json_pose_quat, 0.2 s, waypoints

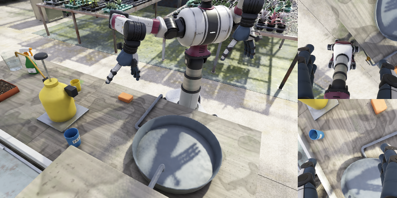R 410 -605 347, -15 -26 -95, -38 90 -18, 126, tips 0 -75 145, 23 74 147, 0 74 147, -23 74 147. L 459 -40 404, 0 0 -100, 0 -100 0, 126, tips 0 76 145, 23 -74 147, 0 -74 147, -23 -74 147. Camera 1152 -697 811, -75 22 -63, 28 96 0
{"right": {"position": [0.410, -0.605, 0.347], "rotation": [0.099, 0.186, -0.971, 0.113], "gripper": 0.126, "thumb": [0.000, -0.075, 0.145], "index": [0.023, 0.074, 0.147], "middle": [0.000, 0.074, 0.147], "ring": [-0.023, 0.074, 0.147]}, "left": {"position": [0.459, -0.040, 0.404], "rotation": [0.000, 1.000, 0.000, 0.001], "gripper": 0.126, "thumb": [0.000, 0.076, 0.145], "index": [0.023, -0.074, 0.147], "middle": [0.000, -0.074, 0.147], "ring": [-0.023, -0.074, 0.147]}}

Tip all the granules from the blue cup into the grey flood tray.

{"right": {"position": [0.411, -0.653, 0.323], "rotation": [0.134, 0.245, -0.948, 0.155]}, "left": {"position": [0.459, -0.041, 0.404]}}
